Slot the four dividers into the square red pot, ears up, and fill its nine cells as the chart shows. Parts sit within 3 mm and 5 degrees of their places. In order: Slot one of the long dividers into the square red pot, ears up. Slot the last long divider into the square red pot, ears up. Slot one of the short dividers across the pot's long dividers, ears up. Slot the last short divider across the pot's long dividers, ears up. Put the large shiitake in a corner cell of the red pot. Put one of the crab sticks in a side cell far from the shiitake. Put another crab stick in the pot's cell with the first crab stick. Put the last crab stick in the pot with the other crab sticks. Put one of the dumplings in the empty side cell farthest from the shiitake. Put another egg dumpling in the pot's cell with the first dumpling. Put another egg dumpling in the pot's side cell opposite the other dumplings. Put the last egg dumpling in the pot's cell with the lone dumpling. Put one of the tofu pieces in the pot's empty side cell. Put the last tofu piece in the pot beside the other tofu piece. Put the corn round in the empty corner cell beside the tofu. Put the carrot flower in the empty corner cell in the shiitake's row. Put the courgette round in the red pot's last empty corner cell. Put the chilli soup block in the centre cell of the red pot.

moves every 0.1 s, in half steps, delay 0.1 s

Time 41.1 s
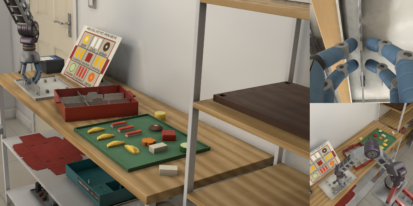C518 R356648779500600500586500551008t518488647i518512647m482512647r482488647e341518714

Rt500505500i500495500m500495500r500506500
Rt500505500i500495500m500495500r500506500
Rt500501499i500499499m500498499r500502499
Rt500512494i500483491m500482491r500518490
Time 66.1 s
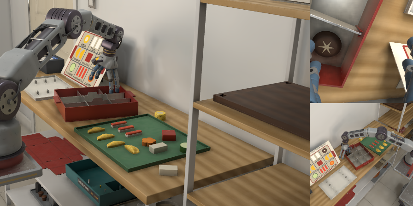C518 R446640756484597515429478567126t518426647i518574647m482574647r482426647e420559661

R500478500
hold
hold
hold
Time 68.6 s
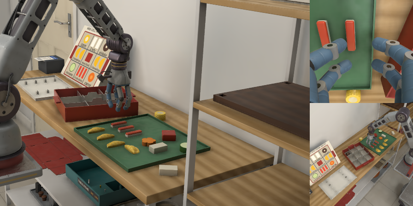C518 R470639668499600501444499583033t518474646i518523647m482523647r482477647e421515615

R501500489t500502501
R501500496t500507499i500493498m500493498r500507498
Rt500517494i500477490m500477490r500523490
Rt500500501i500504501m500504501r500496501
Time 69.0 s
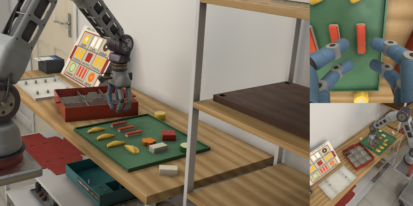C518 R470640666500600500445500583025t518477646i518519646m482519646r482481646e421514614

hold
hold
R500518500
R500536500t500499500
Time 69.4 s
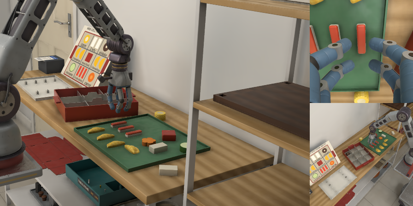C518 R470639666500600500445500583027t518478647i518521647m482521647r482479646e421515614

R500550500
R500548500
R501542502
R500532500
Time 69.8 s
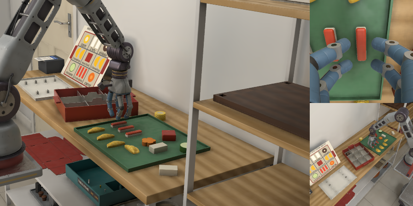C518 R470649666500600500445500583029t518477647i518522647m482522647r482478647e425519618

R500526500
R500522500
R500514500
hold
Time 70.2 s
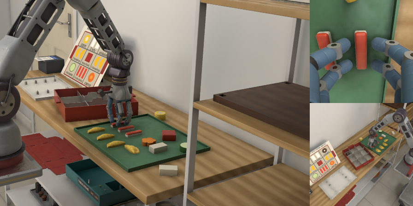C518 R470654666500600500445500583029t518477647i518522647m482522647r482478647e427520620

hold
hold
R500502500t500504500i500496500m500496500r500504500
R500502500500498500500t500508500i500493500m500493500r500507500
Rt500506500i500493500m500493500r500510500
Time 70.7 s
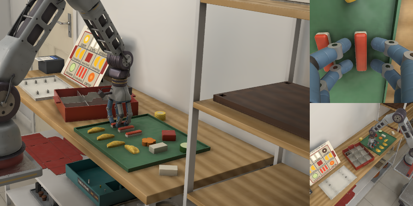C518 R470655666500600500444500583022t518481647i518519647m482519647r482481647e427521620

Rt500506500i500494500m500494500r500505500
Rt500505500i500495500m500495500r500505500
Rt500503498i500496498m500496498r500503498
Rt500502498r500504498
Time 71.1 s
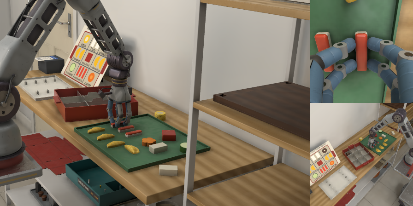C518 R470654666500600500444500583014t518485647i518515647m482515647r482485647e427521620

Rr500503498
Ri500497499
R500498500m500497499
R500490500
R500476500
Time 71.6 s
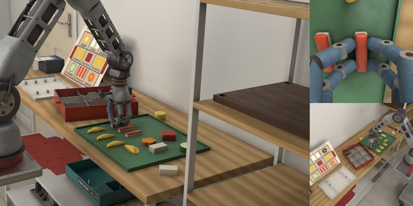C518 R470654666500600500444500583015t518485646i518516646m482515646r482485646e427520620

R500450500
R497430505500498500500
R490430517500484500500
R479446532500464500500
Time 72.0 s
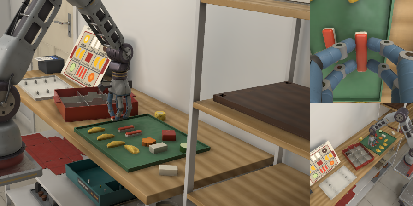C518 R470644666500600500443500582015t518485646i518516646m482515646r482485646e421516616

R468470545500444500500
R459488556500432500500
R456498563500426500500
R457500565500424500500
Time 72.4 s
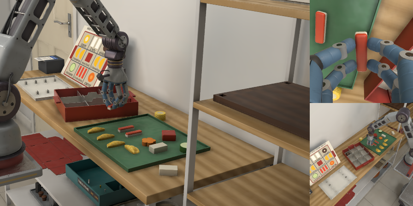C518 R463638676501600500415500553015t518485646i518516646m482515646r482485646e417515619

R456500563500424500500
R454500563500424500500
R454500563500426500500
R458502562500428500500
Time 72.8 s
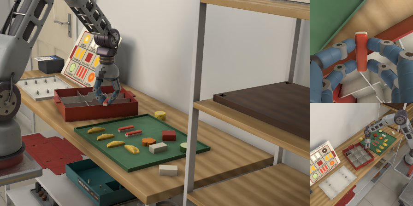C518 R455638687501600500400501509015t518485646i518516646m482515646r482485646e414517624

R465500550500440500500
R476500535501458502500
R488500518501478502500
R496500507
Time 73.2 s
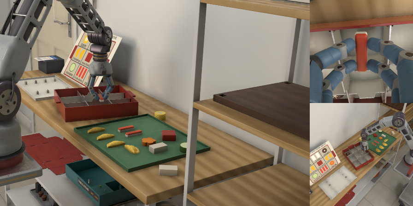C518 R448638697500600500405500468015t518485646i518516646m482515646r482485646e412520630

hold
hold
hold
R502518499500498500500
R504540499
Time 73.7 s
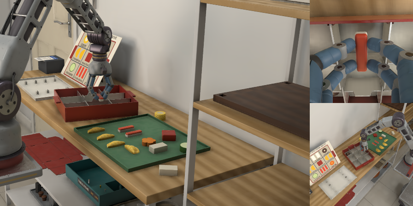C518 R448638698500600500406500465015t518485646i518516646m482515646r482485646e412520630

R502556499501498502500
R500556500
R500548500
R500536500
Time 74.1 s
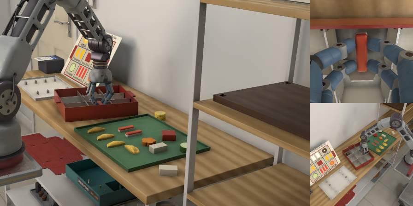C518 R448649698499600500407499463015t518485646i518516646m482515646r482485646e415525635

R500518500
R500506500
hold
hold
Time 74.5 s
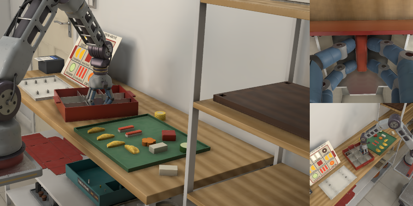C518 R448652698499600500407499463015t518485646i518516646m482515646r482485646e415526636

hold
Rt500501500i500498500m500499500r500501500
Rt500500499i500499500m500499500r500501500
Rt500499500i500501500m500501500r500499500
hold
Rt500499500i500502500m500501500r500499500
